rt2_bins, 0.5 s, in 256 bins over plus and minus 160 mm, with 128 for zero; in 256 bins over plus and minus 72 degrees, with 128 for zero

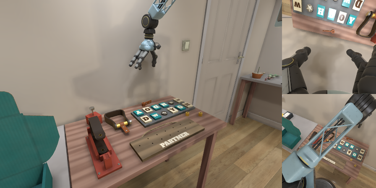R 671 -569 316, 8 -3 -100, 44 90 1, 111, tips 0 -68 176, 30 125 156, 0 66 178, -30 125 156. Camera 335 353 497, 36 -85 -38, -92 -38 -2

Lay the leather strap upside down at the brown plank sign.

0 128 128 95 128 128 128 69 128 128 128 128 128 128 128 128 128 128 128 128
